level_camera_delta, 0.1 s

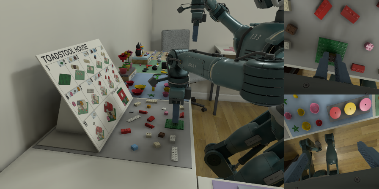R 266 105 1119, 0 100 0, 20 0 98, 110. L 122 337 680, 1 100 0, 20 0 98, 15. Base. Camera 363, 0 35 94, 100 -1 0

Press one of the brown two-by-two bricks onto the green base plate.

R500500500 L500500500500500500486 B500500500
